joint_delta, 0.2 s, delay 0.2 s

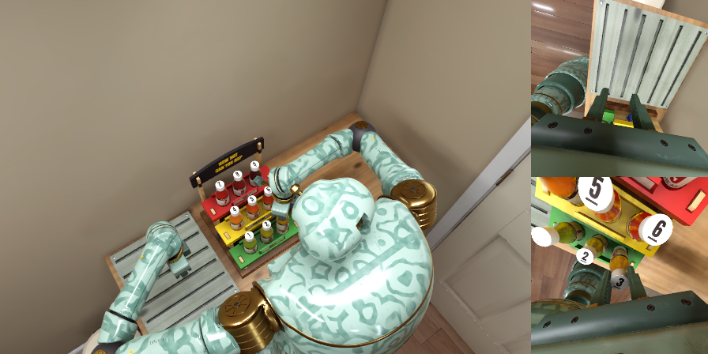R joints 72 24 -84 123 113 -122 98, 323 -52 957, -1 0 -100, 65 -76 -1, 27. L joints 57 70 -58 132 116 -115 5, 342 300 985, -1 -1 -100, 100 0 -1, 39. Torso joints 367. Base. Camera -114 298 2168, 41 -27 -87, -56 -83 -1

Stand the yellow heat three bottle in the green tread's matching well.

R459502493485445513468473 L500500500500500500501500 B500500500
